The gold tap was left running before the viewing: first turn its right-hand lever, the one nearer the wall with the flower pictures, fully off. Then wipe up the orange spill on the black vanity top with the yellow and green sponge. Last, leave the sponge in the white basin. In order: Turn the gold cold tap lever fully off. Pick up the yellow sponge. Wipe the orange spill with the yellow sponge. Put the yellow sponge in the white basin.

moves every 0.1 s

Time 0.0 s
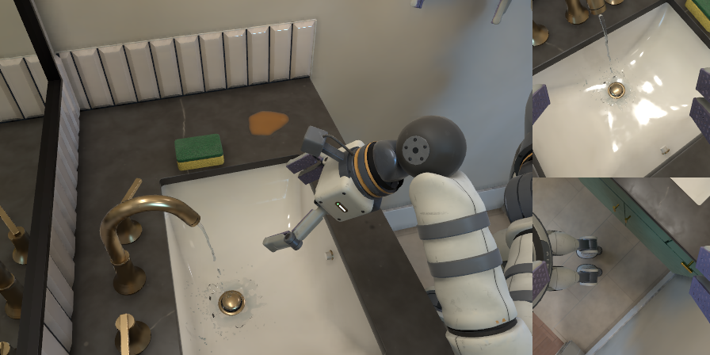C548 R578596431481590461415505552120e639570492 L504625351436573525533497594120e562624288

hold
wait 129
L493504509500498501481
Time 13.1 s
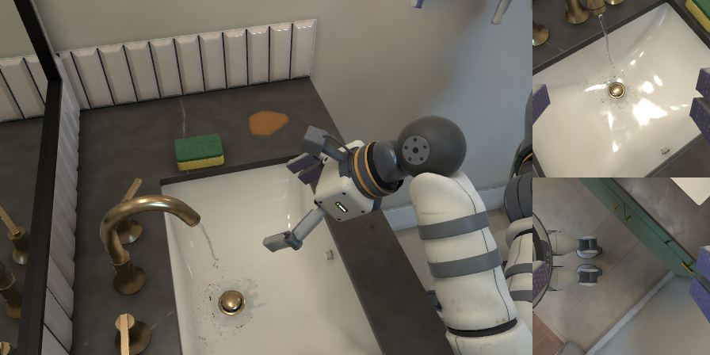C548 R578596431481590461415505552120e639570492 L504625351436573525533497594120e562624288

L485509518500496503460
L477514528500493505460
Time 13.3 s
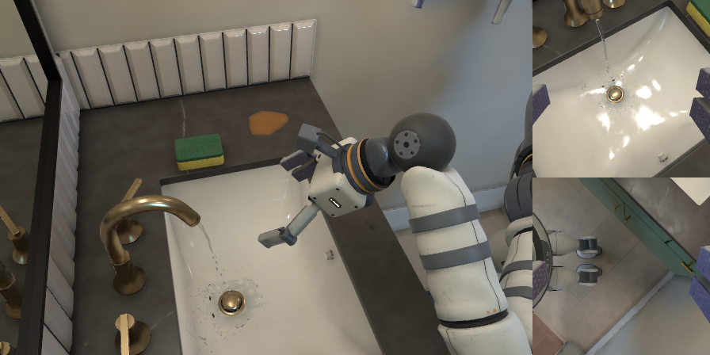C548 R578596431481590461415505552120e639570492 L501627355435572523531498595120e560622289

L472517534500491506460
L467519537500491507460
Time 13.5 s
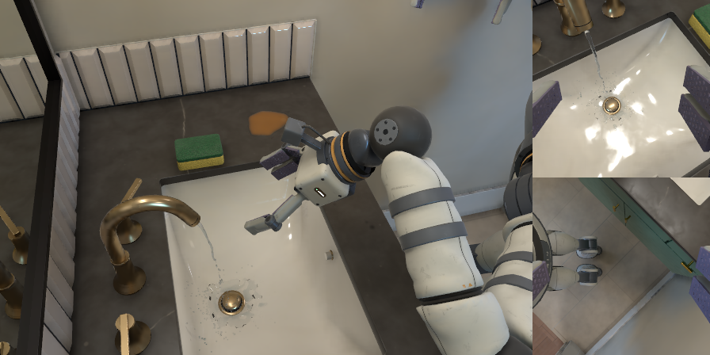C548 R578596431481590461415505552120e639570492 L497629360432570520526499597105e554619293

L464520536501491508460
L461520532501491508460
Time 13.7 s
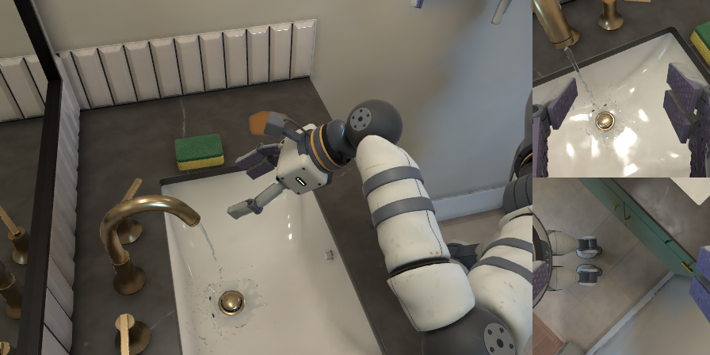C548 R578596431481590461415505552120e639570492 L488634369426566513518500598078e548615299

L458521528501490508460
L455521523501490508460
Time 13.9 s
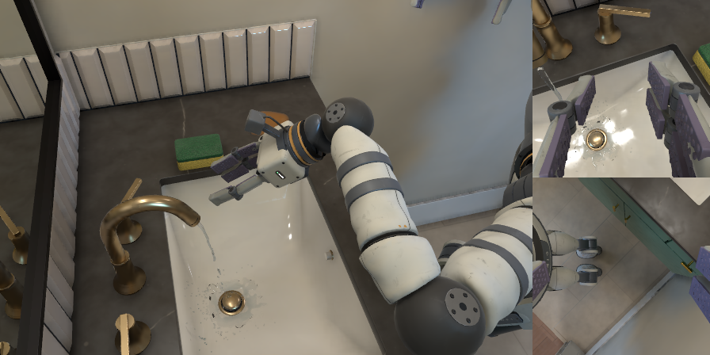C548 R578596431481590461415505552120e639570492 L482638374423563509512500599048e542613306

L454520519501491508461
L455521515500492507500
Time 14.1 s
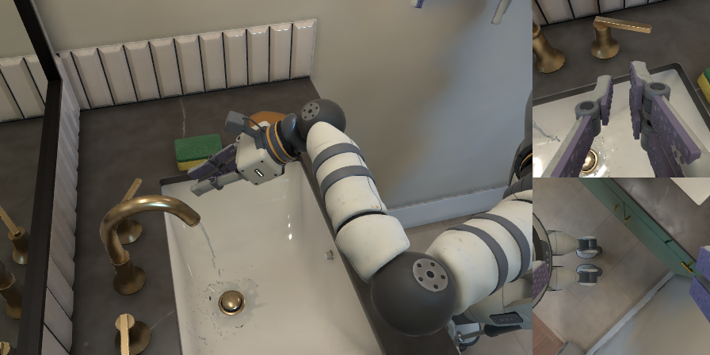C548 R578596431481590461415505552120e639570492 L470643379419558503503500600003e537613313

L458521512500494506500
L462521508500496504500
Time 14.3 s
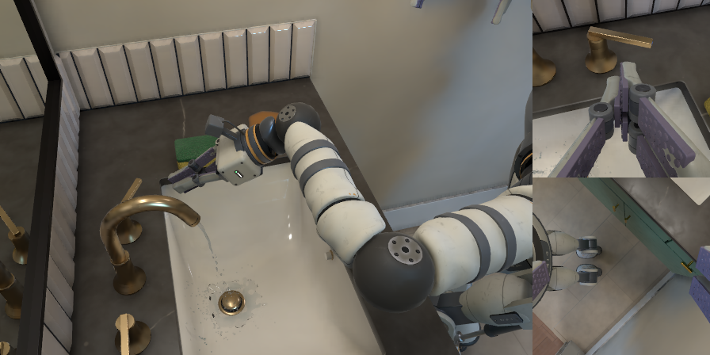C548 R578596431481590461415505552120e639570492 L461647382417555498498500600000e533614320

L466521505500498503500
L473518502
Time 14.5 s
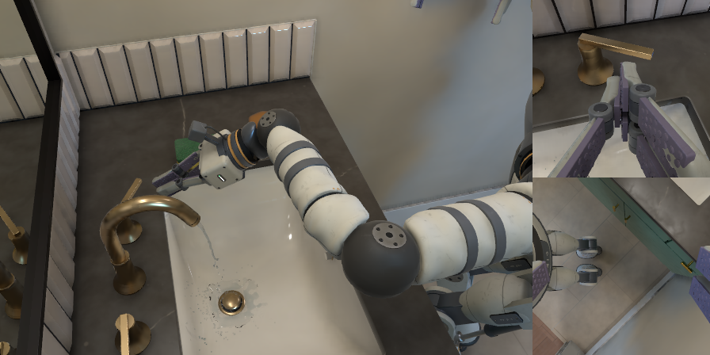C548 R578596431481590461415505552120e639570492 L455651383416554497496501600000e531615324

L480514501
L490507500
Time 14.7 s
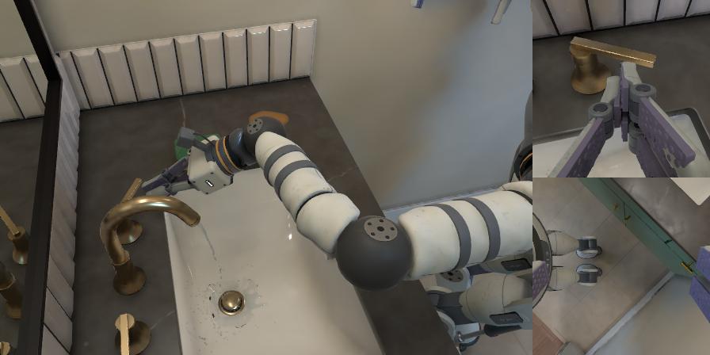C548 R578596431481590461415505552120e639570492 L449655383415553496496500600000e530616327

hold
L499500500
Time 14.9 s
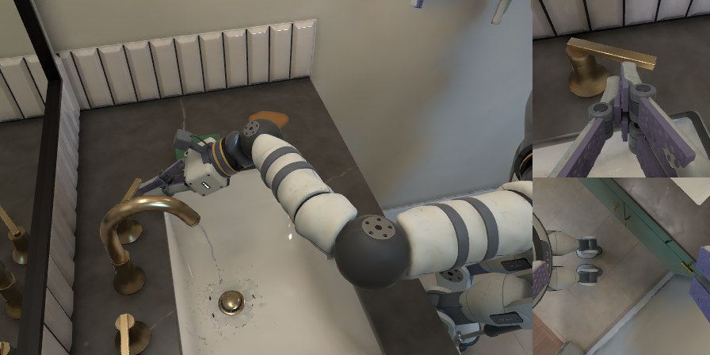C548 R578596431481590461415505552120e639570492 L448655383415553497496500600000e530617327

hold
hold
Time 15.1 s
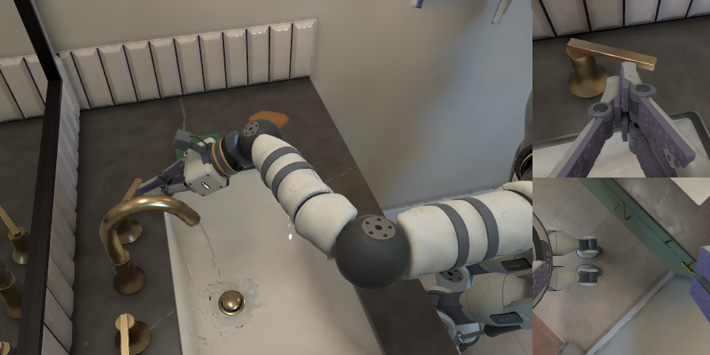C548 R578596431481590461415505552120e639570492 L448655383415553497496500600000e530617327

hold
hold
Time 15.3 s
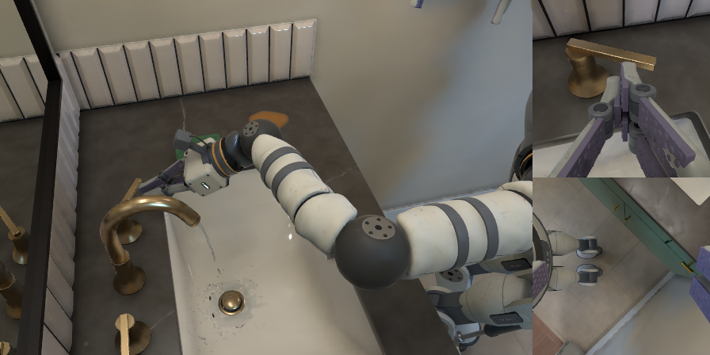C548 R578596431481590461415505552120e639570492 L448655384415553497496500600000e530617327

hold
hold
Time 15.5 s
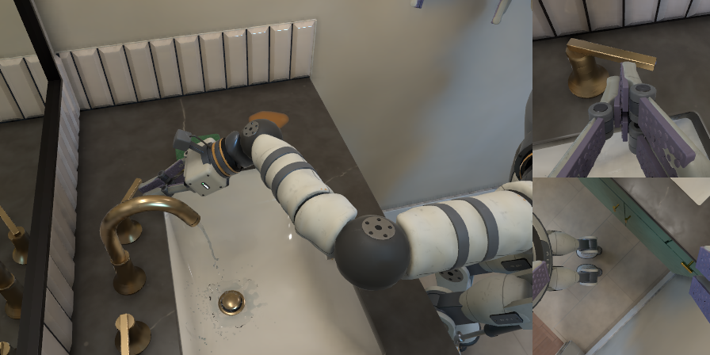C548 R578596431481590461415505552120e639570492 L448655384415553497496500600000e530617327

hold
hold
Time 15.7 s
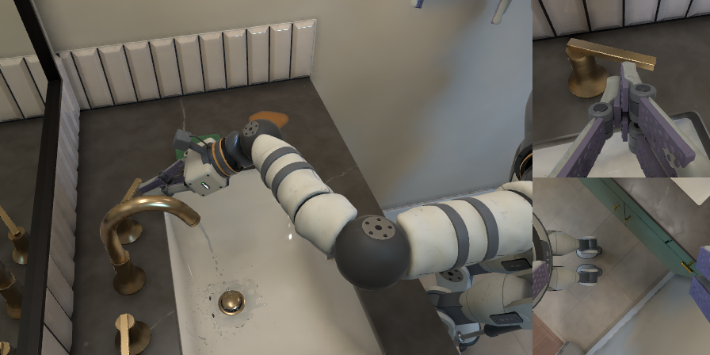C548 R578596431481590461415505552120e639570492 L448655384415553497496500600000e530617327

hold
hold
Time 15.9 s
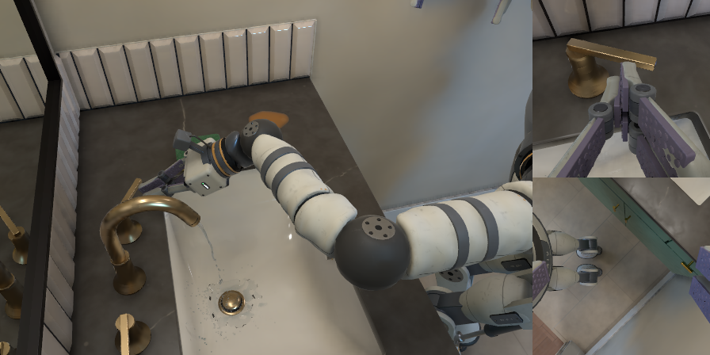C548 R578596431481590461415505552120e639570492 L448655383415553497496500600000e530617327

hold
hold
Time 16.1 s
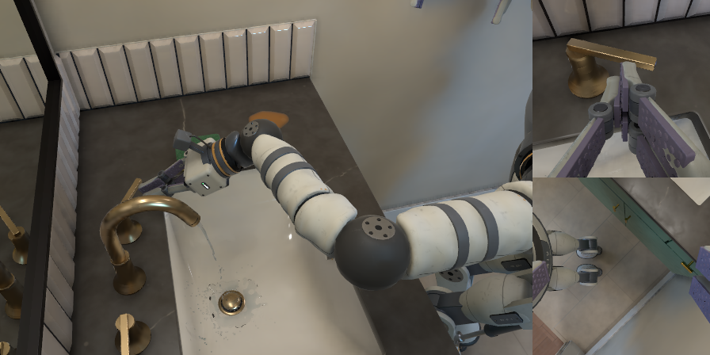C548 R578596431481590461415505552120e639570492 L448655383415553497496500600000e530617327

hold
hold
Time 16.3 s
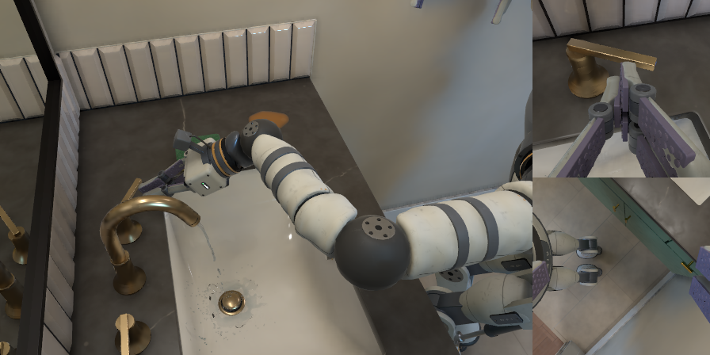C548 R578596431481590461415505552120e639570492 L448655383415553497496500600000e530617327

hold
hold
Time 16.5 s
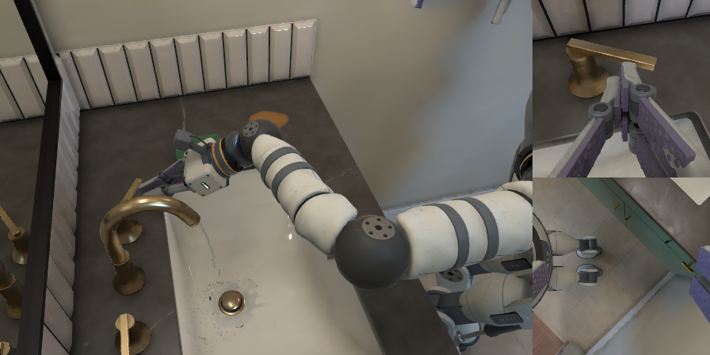C548 R578596431481590461415505552120e639570492 L448655383415553497496500600000e530617327

hold
hold
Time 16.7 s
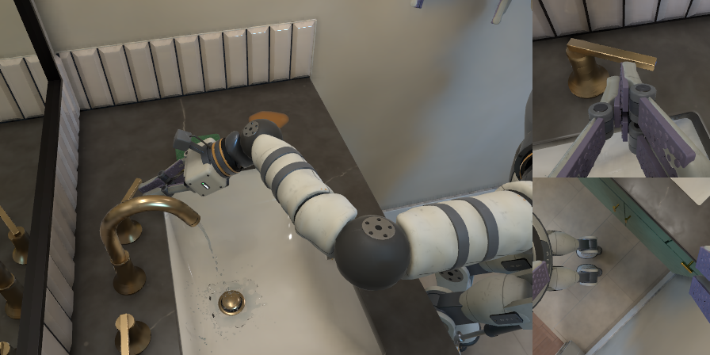C548 R578596431481590461415505552120e639570492 L448655383415553497496500600000e530617327

hold
hold
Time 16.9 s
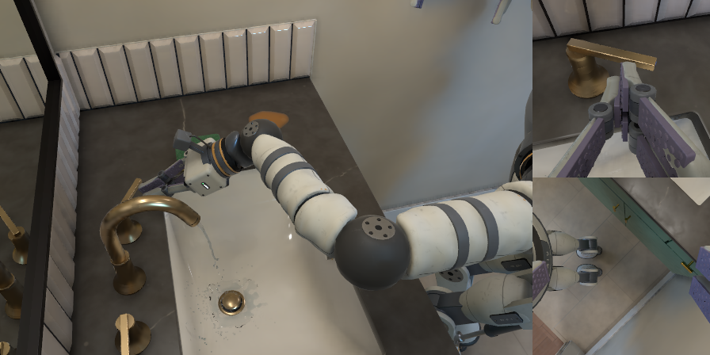C548 R578596431481590461415505552120e639570492 L448655383415553497496500600000e530617327

hold
hold
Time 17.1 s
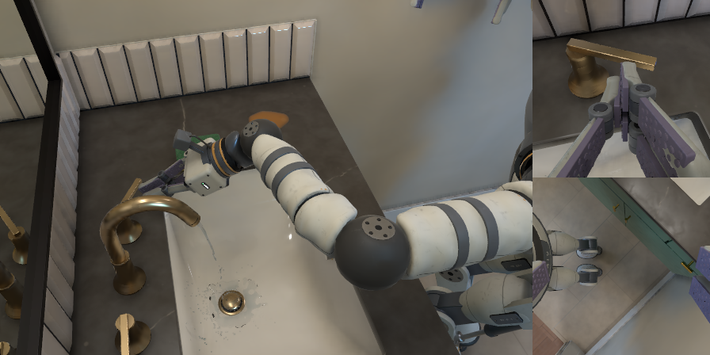C548 R578596431481590461415505552120e639570492 L448655384415553497496500600000e530617327

hold
hold
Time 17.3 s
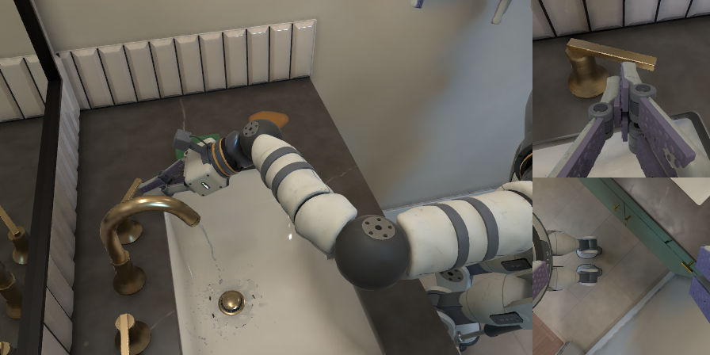C548 R578596431481590461415505552120e639570492 L448655384415553497496500600000e530617327

hold
hold
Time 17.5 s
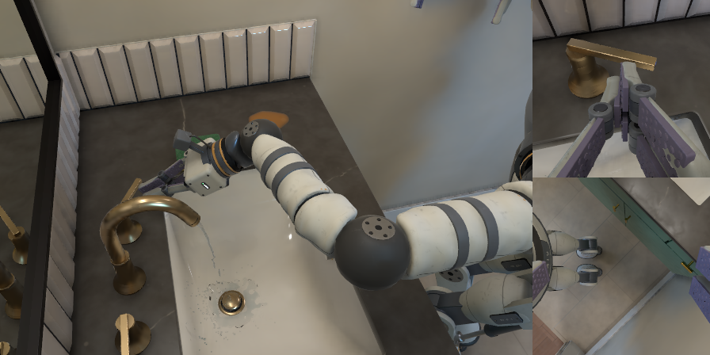C548 R578596431481590461415505552120e639570492 L448655384415553497496500600000e530617327

hold
hold
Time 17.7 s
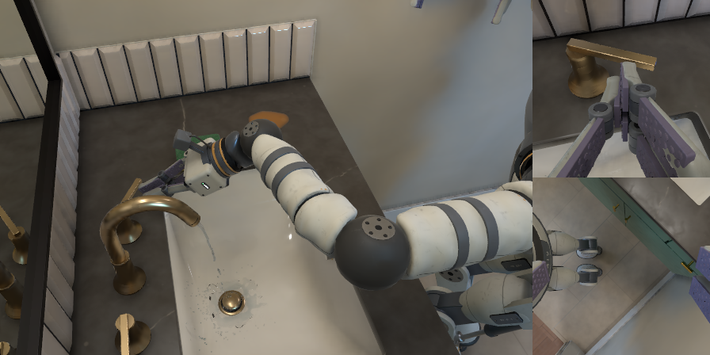C548 R578596431481590461415505552120e639570492 L448655384415553497496500600000e530617327

hold
hold
